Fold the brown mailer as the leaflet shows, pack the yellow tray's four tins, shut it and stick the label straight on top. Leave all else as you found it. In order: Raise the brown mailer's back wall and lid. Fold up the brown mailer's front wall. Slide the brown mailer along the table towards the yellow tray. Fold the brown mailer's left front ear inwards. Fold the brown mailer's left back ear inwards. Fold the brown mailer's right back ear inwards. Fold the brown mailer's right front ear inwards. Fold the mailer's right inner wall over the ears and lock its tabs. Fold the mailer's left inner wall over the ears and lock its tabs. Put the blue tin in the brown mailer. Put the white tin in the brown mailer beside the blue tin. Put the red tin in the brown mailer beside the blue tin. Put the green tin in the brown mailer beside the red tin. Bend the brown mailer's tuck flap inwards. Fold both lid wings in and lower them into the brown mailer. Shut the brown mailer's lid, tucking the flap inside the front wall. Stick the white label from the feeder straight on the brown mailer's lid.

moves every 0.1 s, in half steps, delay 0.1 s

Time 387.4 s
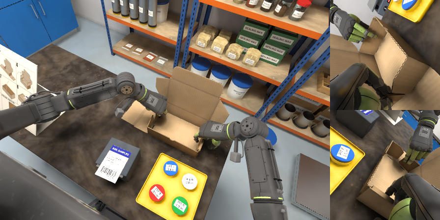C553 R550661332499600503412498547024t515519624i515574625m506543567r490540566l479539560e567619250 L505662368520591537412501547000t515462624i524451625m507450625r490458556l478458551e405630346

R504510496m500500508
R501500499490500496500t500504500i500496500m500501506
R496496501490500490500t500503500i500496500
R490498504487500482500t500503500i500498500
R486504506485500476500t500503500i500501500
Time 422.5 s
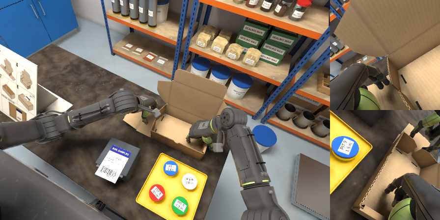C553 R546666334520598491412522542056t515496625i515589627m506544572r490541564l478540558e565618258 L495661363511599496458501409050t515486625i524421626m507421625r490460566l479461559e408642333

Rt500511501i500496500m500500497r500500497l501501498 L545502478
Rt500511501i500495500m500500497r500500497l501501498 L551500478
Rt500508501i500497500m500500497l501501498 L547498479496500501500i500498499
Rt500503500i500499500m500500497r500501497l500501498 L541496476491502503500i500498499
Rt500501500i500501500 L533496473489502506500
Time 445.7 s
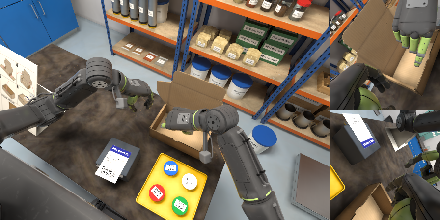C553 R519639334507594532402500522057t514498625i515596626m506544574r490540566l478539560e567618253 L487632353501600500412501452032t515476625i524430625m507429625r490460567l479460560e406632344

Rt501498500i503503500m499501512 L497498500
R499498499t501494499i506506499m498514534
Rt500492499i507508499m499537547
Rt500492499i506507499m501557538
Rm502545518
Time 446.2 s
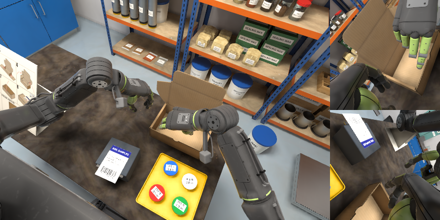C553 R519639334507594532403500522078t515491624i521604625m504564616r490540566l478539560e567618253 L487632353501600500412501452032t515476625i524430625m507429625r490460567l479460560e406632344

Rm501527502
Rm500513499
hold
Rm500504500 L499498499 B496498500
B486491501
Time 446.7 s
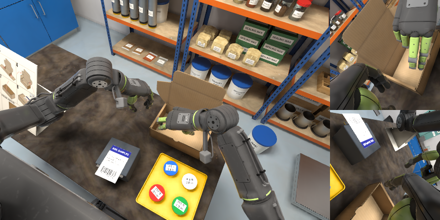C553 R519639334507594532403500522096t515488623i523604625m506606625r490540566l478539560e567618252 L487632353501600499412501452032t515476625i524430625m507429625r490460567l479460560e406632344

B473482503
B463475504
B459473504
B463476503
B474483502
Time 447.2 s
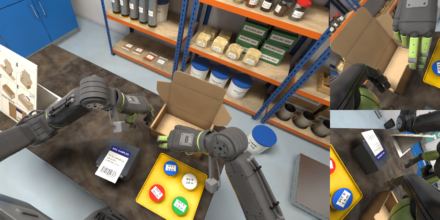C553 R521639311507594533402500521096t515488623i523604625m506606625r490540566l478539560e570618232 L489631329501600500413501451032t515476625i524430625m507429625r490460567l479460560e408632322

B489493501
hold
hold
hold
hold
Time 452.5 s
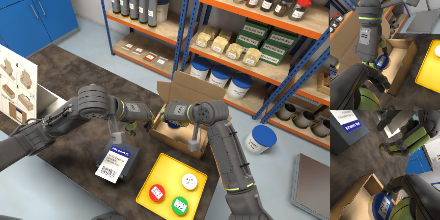C553 R520644348512595530408499540047t515514624i524576625m506576625r490541556l478541552e555617257 L489632328501600500413501450032t515476625i524430625m507429625r490460567l479460560e408632318

R515572536
R515574527
R512570521
R510556516
R505540509
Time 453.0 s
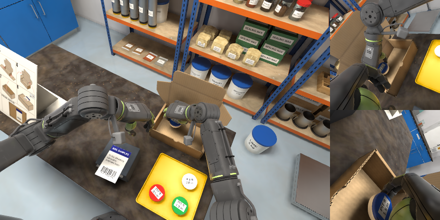C553 R524664359514594530411499545047t515514624i524576625m506576625r490543556l478542551e546621263 L489632328501600500413501450032t515476625i524430625m507429625r490460567l479460560e408632318

R501522504
R500508497
R500500497
hold
hold
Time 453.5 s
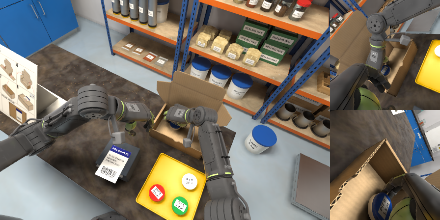C553 R524668360514594530411499545047t515514624i524576625m506576625r490543556l478542551e545622264 L488632328501600500413501450032t515476625i524430625m507429625r490460567l479460560e408632318

Rt501511499i499494500m500495499
Rt500499500i500499500m500499500
Rt500498500i500502500m500502500
Rt500496500i500504500m500504500
Rt500494500i500509500m500510500r500499502l500499501
Ri500510500r500496503l501497503
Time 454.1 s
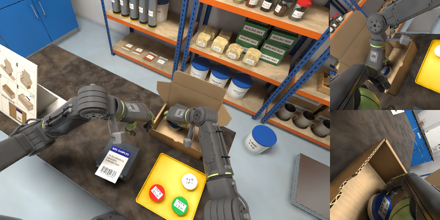C553 R524668360514594530411499545052t516511624i524578625m506578625r490543556l478542551e545622264 L489632328501600499413501450032t515476625i524430625m507429625r490460567l479460560e408632318

Rt499497500i500509500r500499505l500499504
Rt499500500m500501500r500499504l501499503
R497486494t500501500i500499500r500502505l500501504
R495462489r500499505l501499505
R491436481t500501500
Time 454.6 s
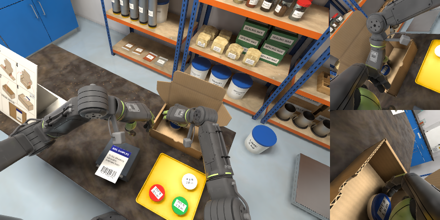C553 R524668360514594530411499545065t515507624i524588625m506586625r490541561l478540555e545622263 L489632328501600499413501450032t515476625i524430625m507429625r490460567l479460560e408632318

R486418471r500499503
R485414461i500499500
R488416453500502500500e537480478
R497436436500512500500
R510466413499528501500
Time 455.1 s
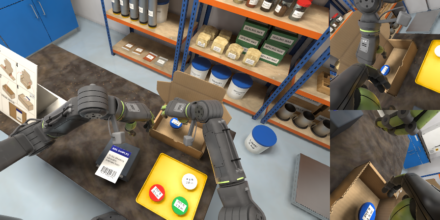C553 R521648352515594530411500545063t515508624i524586625m506585625r490540566l479539559e553618259 L488632328501600499413501451032t515476625i524430625m507429625r490460567l479460560e408632318

R522490396499540501500
R528498387500542500500
R528502385500542500500
R528504385499542501500
R525512390499538501500
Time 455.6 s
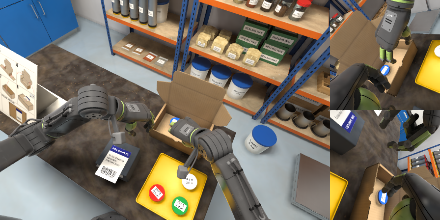C553 R527644324524594524430500572063t515508624i523585625m506585625r490540566l479539559e565622235 L489632328501600499413501451032t515476625i524430625m507429625r490460567l479460560e408632318

R522528401497530500500
R516546418497520500500
R510564432
R507556452500502500500
R502528476
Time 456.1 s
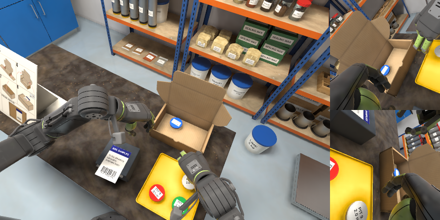C553 R533654300529594517449500586063t515508624i523585625m506585625r490540566l479539559e570622208 L489632328501600499413501450032t515476625i524430625m507429625r490460567l479460560e408632318

hold
hold
R499514501t500494500i500506500m500506500
R499530501
R497534500
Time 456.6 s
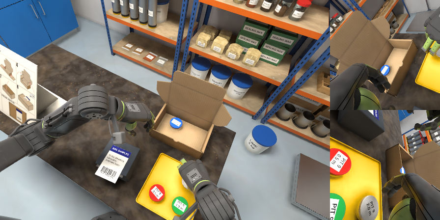C553 R533659297529594517449500586064t515507624i524586625m506586625r490540566l479539559e569622204 L489632328501600499413501450032t515476625i524430625m507429625r490460567l479460560e408632318

R497530500m500502500
R499528499
R499524499
R499514499
hold
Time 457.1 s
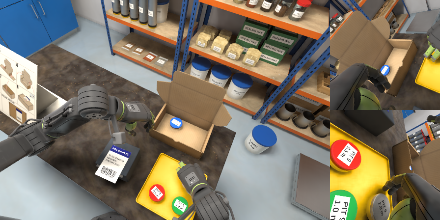C553 R533668297528594516449500586074t515502624i524591625m506591625r490540566l479539559e567625202 L489632328501600500413501450032t515476625i524430625m507429625r490460567l479460560e408632318

hold
Rt500506500i500494500m500494500
Rt500512500i500488500m500488500
Rt500512500i500488500m500488500
Rt500511500i500488500m500488500
Rt500510500i500488500m500488500
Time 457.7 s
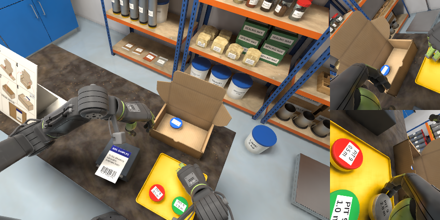C553 R533668297528594517449500586055t515511625i523581625m506581626r490540566l479539559e567625202 L489632328501600500413501450032t515476625i524430625m507429625r490460567l479460560e408632318

Rt500499500i500499500m500499500
Rt501508499i500498499m500498498r500500499l500500499
Rt501518497i499496498m500495497r500500497l500500497
Rt501523496i499492499m500491497l501500497
Ri499491499r500500497
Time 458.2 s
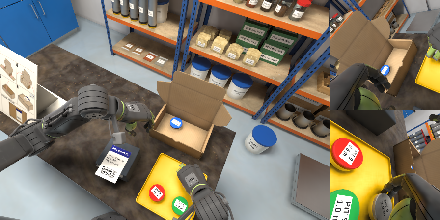C553 R533668297528594517449500586049t515514624i524578625m506578625r490540564l479539558e567624202 L489632328501600500413501450032t515476625i524430625m507429625r490460567l479460560e408632318

R497494500t501522496i499487498m500487497r500500497l501501497
R497470503i499487498
R498440507r500500497
R500418523r500500497l500500498
R501410541500498500500
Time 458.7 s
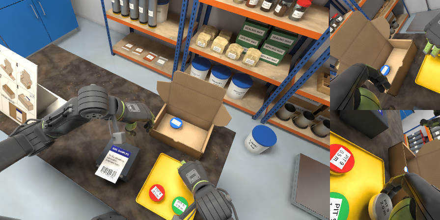C553 R534660298529594517449500586047t515515624i524577625m506577625r490540560l479540554e568623204 L489632328501600500413501450032t515476625i524430625m507429625r490460567l479460560e408632318

R501420562500490500500r500501497l500500498
R504436579500478500500
R505458598500462500500
R507476612500450500500r500501499l500501499
R509488616501444499500
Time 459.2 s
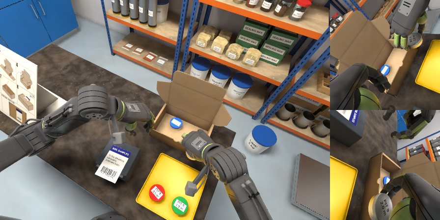C553 R535644319524595522432500573047t515515624i524577625m506577625r490541557l479540552e570619225 L489632328501600500413501450032t515476625i524430625m507429625r490460567l479460560e408632318

R509496611503446500500
R511518592503460500500r499501499l500501499
R511544570501476499500
R513566548501490499500
R515574533
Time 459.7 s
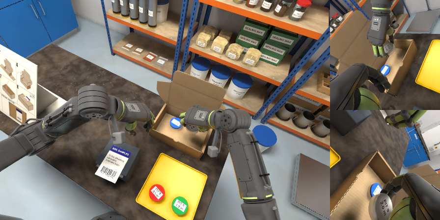C553 R538651346514594530410499544047t515515624i524577625m506577625r490542556l478542551e560617251 L489632328501600500413501450032t515476625i524430625m507429625r490460567l479460560e408632318

R515574524
R512566521
R507552513
R503534506
R500516500
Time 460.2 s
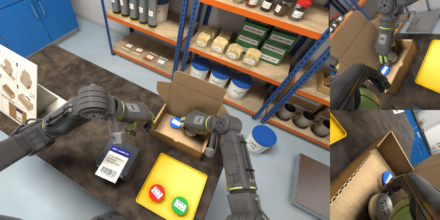C553 R541668352514594530411499545047t515515624i524577625m506577625r490542556l478542551e554621255 L489632328501600499413501450032t515476625i524430625m507429625r490460567l479460560e408632318

hold
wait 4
R500498497
hold
hold
hold
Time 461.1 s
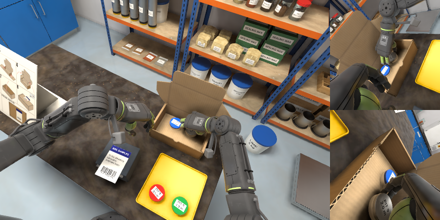C553 R541668352514594530411499545047t515515624i524577625m506577625r490542556l478542551e554621255 L489632328501600499413501450032t515476625i524430625m507429625r490460567l479460560e408632318

Rt501511499i499494500m500494499
Rt500501500i500500501m500499500
Rt500498500i500502500m500502500
Rt500496500i500504500m500504500
Rt500494500i500508500m500508500r500499502l500499501
Rt500494500i500509500m500508500r501497503l501498505
Rt500497500i500508500m500505500r500498506l500499504
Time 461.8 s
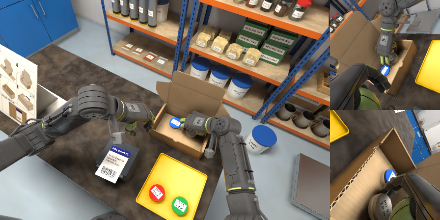C553 R542668351514594530411499545059t515509624i524582626m506583625r490542557l478541551e554621255 L489632328501600500413501450032t515476625i524430625m507429625r490460567l479460560e408632318

Ri500505499r500499504l501498504
R497484494t500501500i500501500r500500503l501499504
R493460487i500498500r500500502l501499504
R491432479r500500502l500501503
R484410469r500500502l500500502
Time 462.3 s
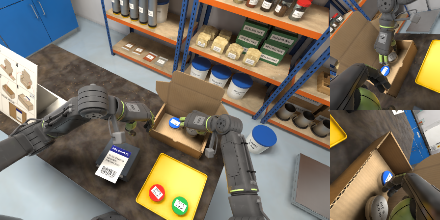C553 R541663350514594530411499545064t515508624i524587625m506586625r490540563l479539558e556620254 L489632328501600499413501450032t515476625i524430625m507429625r490460567l479460560e408632318

R478406457499496499500r500500502
R471416447496490501500r500500502
R461442430490476501500r500500502
R447474410484458501500
R439494395482448501500
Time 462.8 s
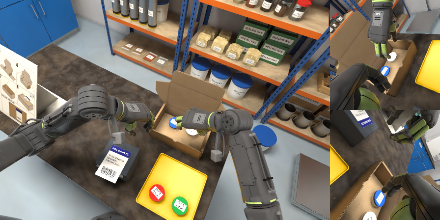C553 R531643332510596527404502528063t515508624i524586625m506586625r490540566l479539559e564615246 L489632328501600499413501450032t515476625i524430625m507429625r490460567l479460560e408632318

R433502390480444502500
R433502390480444502500
R432502391480444502500
R434512394480448502500
R440528402484458501500e497516486
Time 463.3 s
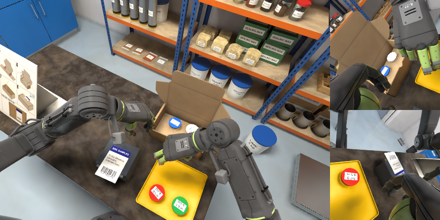C553 R514645303499599512402501479063t515508624i524586625m506586625r490540566l479539559e565618242 L489632328501600499413501450032t515476625i524430625m507429625r490460567l479460560e408632318

R450546415490472501500e499522473
R458566427m500499500
R469558450
R485530476499500501500
R494506494
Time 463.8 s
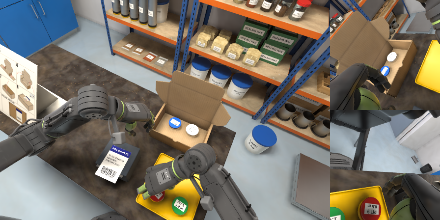C553 R504657287497600508406500467063t515508624i524586625m506585625r490540566l479539559e565623234 L489632328501600500413501450032t515476625i524430625m507429625r490460567l479460560e408632318

hold
hold
hold
R500514497t500494500i500506500m500506500
R500530497
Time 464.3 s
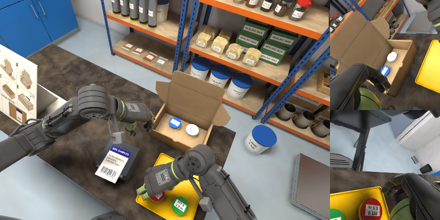C553 R504658287497600507406499467063t515508624i524586625m506585625r490540566l479539559e565624234 L489632328501600500413501450032t515476625i524430625m507429625r490460567l479460560e408632318

R500534497m500506500
R499530499
R499528499
R499524499
R499514499
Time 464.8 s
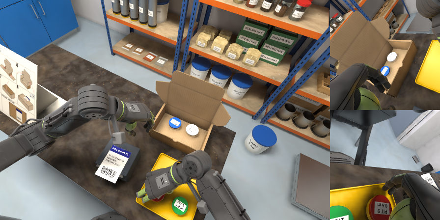C553 R504667287496600507406499467075t515502624i524592625m506592625r490540566l479539559e563627231 L489632328501600500413501450032t515476625i524430625m507429625r490460567l479460560e408632318

R499504499
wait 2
Rt500512500i500488500m500488500
hold
Rt500512500i500488500m500488500
Rt500511500i500488500m500488500
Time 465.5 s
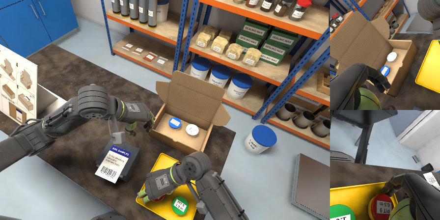C553 R504668287496600507406499467055t515512624i524581625m506582625r490540566l479539559e563627231 L489632328501600500413501450032t515476625i524430625m507429625r490460567l479460560e408632318

Rt500505500i500488500m500491500
Rt500502500i499499500m500499500
Rt501513498i499499499m500497498r500501498l500501498
Rt502523496i499496498m500495497r500500497l501500497
Rt502523496i499492498m500491497l501501497
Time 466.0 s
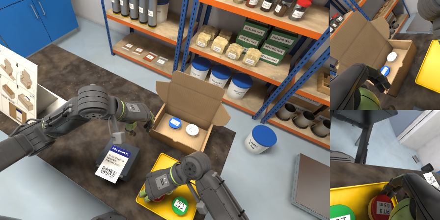C553 R504668287496600507406499467051t515512625i524577626m506578626r490540566l478539559e563627231 L489632328501600500413501450032t515476625i524430625m507429625r490460567l479460560e408632318

Rt501522496i499487498m500487497r500500497l501501497
R499482501r500500497
R498456504l500500498
R501432516r500500497l500500498
R505418534
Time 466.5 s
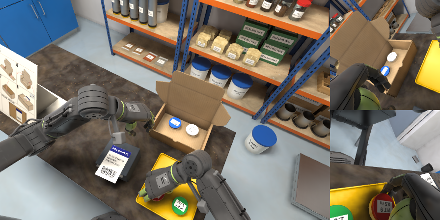C553 R504664287496600507406499467047t515515624i524577625m506578625r490540561l479540555e564626232 L489632328501600500413501450032t515476625i524430625m507429625r490460567l479460560e408632318

R510418554500502500500r500501497l500501498
R514428570500508500500
R518448585500524500500
R519466601500542500500r499501498l500501498
R522480609500554500500
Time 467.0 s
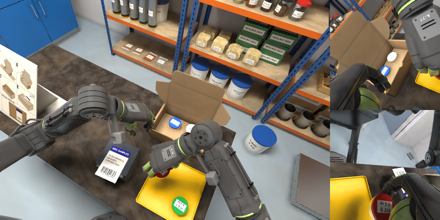C553 R508645306497600508402499479047t515515624i524577625m506578625r490541558l479541552e562617249 L489632328501600500413501450032t515476625i524430625m507429625r490460567l479460560e408632318

R523488614501558499500
R523492616501560499500r500502499
R523494616501560499500
R520508599501552499500
R515530574503538497500
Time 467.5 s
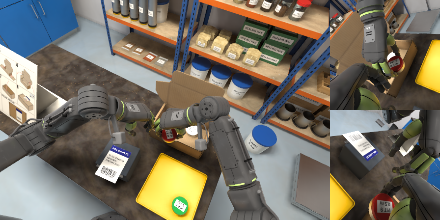C553 R514643334501600507404499526047t515515624i524577625m506578625r490543556l478542551e556614259 L489632328501600500413501450032t515476625i524430625m507429625r490460567l479460560e408632318

R510554545503522497500
R505572520
R503580506503502500500
R501578501
R501562499e489518497
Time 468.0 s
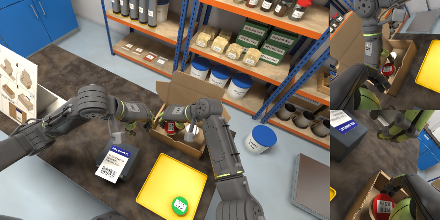C553 R517657346503600507410499544047t515515624i524577625m506578625r490543556l478542551e550618262 L489632328501600500413501450032t515476625i524430625m507429625r490460567l479460560e408632318

R500544497e493510498
R501524499
R499508499
hold
hold
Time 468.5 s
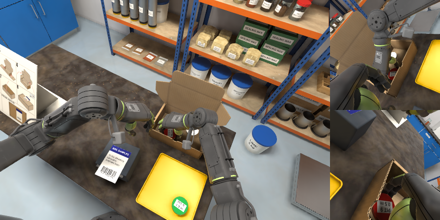C553 R518668346503600508410499544047t515515624i524577625m506578625r490543556l478542551e548621261 L489632328501600499413501450032t515476625i524430625m507429625r490460567l479460560e408632318

hold
Rt501511499i499494500m500494499
Rt500501500i500499500m500499500
Rt500498500i500502500m500502500
Rt500496500i500504500m500504500
Rt500494500i500508500m500508500r500499502l500499501
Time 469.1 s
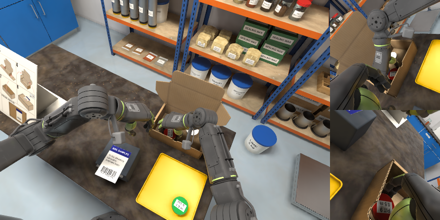C553 R517668346503600508410499544052t515512624i524579625m506580625r490543556l478542551e548621261 L489632328501600499413501450032t515476625i524430625m507429625r490460567l479460560e408632318

Rt500494500i500508500r500496503l501497503
Rt500497500i500505500m500504500r500498506l500499504
Ri500501500r500499504l500499503
R500484497r500500503l500500506
R499458496r500501504
